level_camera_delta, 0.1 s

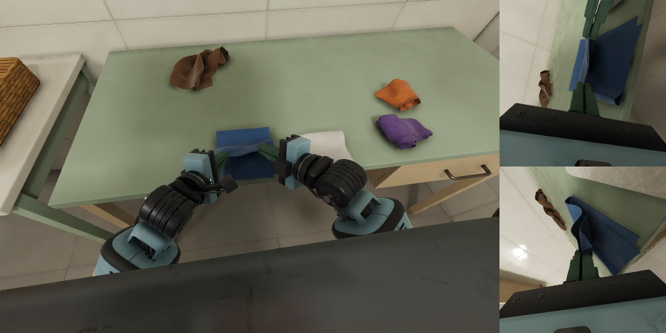R 36 420 313, -64 38 67, 5 89 -46, 2. L -67 428 295, 34 43 84, 8 87 -48, 2. Base. Head -8 58. Camera 1282, 0 85 53, 100 0 0

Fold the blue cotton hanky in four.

R503508484505501500498 L502507484504500500498 E500500
